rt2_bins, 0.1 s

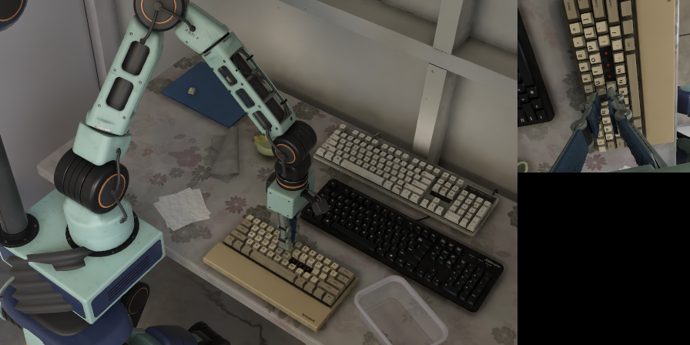R 286 -288 66, 0 2 -100, -100 -9 0, 13. Base. Camera -599 -873 1332, 56 42 -71, 60 -80 0

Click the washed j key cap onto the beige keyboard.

0 125 123 126 128 129 124 255 128 128 128
